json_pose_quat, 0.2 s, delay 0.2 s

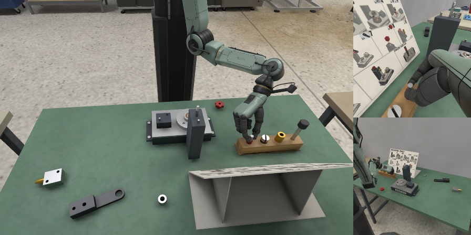R 584 184 77, 51 9 -86, 18 -98 0, 0, tips 19 42 148, 22 70 150, 8 53 84, -13 48 75. Base. Camera 993 -177 677, -67 12 -73, 15 99 2
{"arm": {"position": [0.584, 0.184, 0.077], "rotation": [0.025, -0.960, -0.085, -0.266], "gripper": 0.000, "thumb": [0.019, 0.042, 0.148], "index": [0.022, 0.070, 0.150], "middle": [0.008, 0.053, 0.084], "ring": [-0.013, 0.048, 0.075]}, "base": [0.000, 0.000, 0.000]}

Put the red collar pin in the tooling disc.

{"arm": {"position": [0.584, 0.184, 0.079], "thumb": [0.020, 0.053, 0.145], "index": [0.023, 0.060, 0.146], "middle": [0.008, 0.053, 0.078], "ring": [-0.013, 0.050, 0.070]}}
